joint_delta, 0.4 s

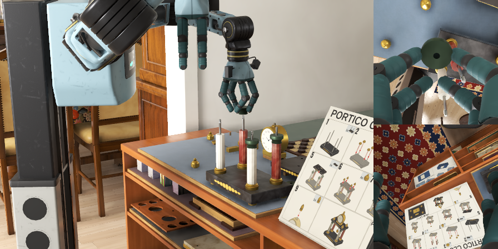R joints 127 73 -84 136 129 -109 -19, 268 -231 424, 0 0 -100, 0 100 0, 112, tips 19 -66 131, 19 66 131, -19 66 131, -19 -66 131. L joints 98 69 -104 125 -92 83 12, 391 247 211, 1 0 -100, 72 -70 0, 28, tips 18 23 131, 19 -21 131, -19 -11 128, -19 11 128. Torso joints 752. Base. Camera 276 -1463 603, -2 97 -25, 100 1 -2

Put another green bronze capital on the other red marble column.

R502498502497503498501500i500500500m500500500 L551396509519563514607485t500496499i500506498m500495502r500505502 T498 B500500500
